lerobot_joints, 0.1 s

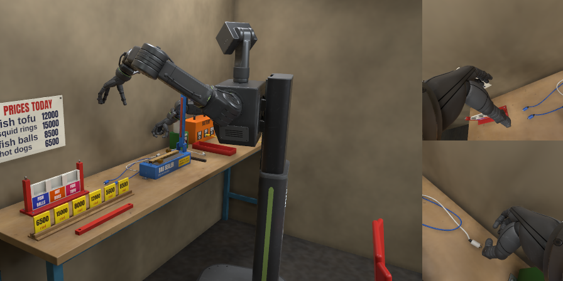R joints 25 65 -30 104 62 -53 36, 528 -327 96, 0 29 -96, 100 -5 -2, 15, tips 14 20 91, 14 59 92, 5 37 63, -8 34 56, -18 33 50. L joints 129 32 -114 100 88 -67 68, 560 103 353, 0 0 -100, -100 0 0, 81, tips 13 10 103, 18 -89 104, 3 -90 105, -11 -90 102, -24 -88 86. Torso joints 681. Base. Camera -209 1532 627, 23 -94 -26, -97 -25 4
{"right_j1.pos": 24.8, "right_j2.pos": 65.4, "right_j3.pos": -30.2, "right_j4.pos": 104.2, "right_j5.pos": 62.0, "right_j6.pos": -53.3, "right_j7.pos": 35.8, "right_grip.pos": 19, "right_thumb_x.pos": 14.1, "right_thumb_y.pos": 20.1, "right_thumb_z.pos": 90.9, "right_index_x.pos": 14.2, "right_index_y.pos": 58.9, "right_index_z.pos": 91.8, "right_middle_x.pos": 5.2, "right_middle_y.pos": 36.7, "right_middle_z.pos": 62.5, "right_ring_x.pos": -8.1, "right_ring_y.pos": 33.7, "right_ring_z.pos": 55.8, "right_little_x.pos": -18.1, "right_little_y.pos": 32.5, "right_little_z.pos": 50.4, "left_j1.pos": 129.4, "left_j2.pos": 32.5, "left_j3.pos": -114.2, "left_j4.pos": 100.2, "left_j5.pos": 87.9, "left_j6.pos": -67.2, "left_j7.pos": 67.7, "left_grip.pos": 100, "left_thumb_x.pos": 12.7, "left_thumb_y.pos": 10.3, "left_thumb_z.pos": 103.3, "left_index_x.pos": 17.7, "left_index_y.pos": -89.0, "left_index_z.pos": 104.3, "left_middle_x.pos": 3.3, "left_middle_y.pos": -89.5, "left_middle_z.pos": 105.2, "left_ring_x.pos": -10.5, "left_ring_y.pos": -90.1, "left_ring_z.pos": 102.1, "left_little_x.pos": -23.7, "left_little_y.pos": -87.9, "left_little_z.pos": 85.7, "t1.pos": 680.8, "forward.pos": 0.0, "left.pos": 0.0, "turn_left.pos": 0.0}

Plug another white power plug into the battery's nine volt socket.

{"right_j1.pos": 22.8, "right_j2.pos": 61.5, "right_j3.pos": -31.8, "right_j4.pos": 101.7, "right_j5.pos": 54.0, "right_j6.pos": -50.3, "right_j7.pos": 39.9, "right_grip.pos": 19, "right_thumb_x.pos": 14.1, "right_thumb_y.pos": 19.9, "right_thumb_z.pos": 91.2, "right_index_x.pos": 14.1, "right_index_y.pos": 59.5, "right_index_z.pos": 91.1, "right_middle_x.pos": 5.0, "right_middle_y.pos": 36.8, "right_middle_z.pos": 63.0, "right_ring_x.pos": -8.2, "right_ring_y.pos": 33.0, "right_ring_z.pos": 55.2, "right_little_x.pos": -17.9, "right_little_y.pos": 33.3, "right_little_z.pos": 49.6, "left_j1.pos": 129.5, "left_j2.pos": 32.5, "left_j3.pos": -114.1, "left_j4.pos": 100.3, "left_j5.pos": 87.9, "left_j6.pos": -67.2, "left_j7.pos": 67.8, "left_grip.pos": 100, "left_thumb_x.pos": 12.7, "left_thumb_y.pos": 10.3, "left_thumb_z.pos": 103.3, "left_index_x.pos": 17.7, "left_index_y.pos": -89.0, "left_index_z.pos": 104.3, "left_middle_x.pos": 3.3, "left_middle_y.pos": -89.5, "left_middle_z.pos": 105.2, "left_ring_x.pos": -10.5, "left_ring_y.pos": -90.1, "left_ring_z.pos": 102.1, "left_little_x.pos": -23.7, "left_little_y.pos": -87.9, "left_little_z.pos": 85.7, "t1.pos": 680.8, "forward.pos": 0.0, "left.pos": 0.0, "turn_left.pos": 0.0}
